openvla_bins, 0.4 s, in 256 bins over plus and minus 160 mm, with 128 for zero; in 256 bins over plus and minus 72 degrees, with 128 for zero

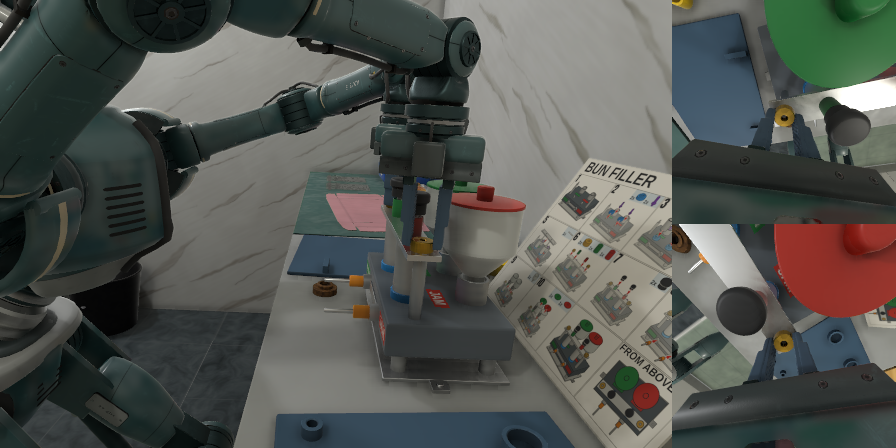R 104 15 529, -5 96 26, 95 13 -28, 25. L 98 -47 753, -6 96 27, -42 22 -88, 25. Base. Camera 330, 5 -96 -26

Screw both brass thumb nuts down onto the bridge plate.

128 128 128 127 131 129 48 128 128 128 128 130 128 46 128 128 128
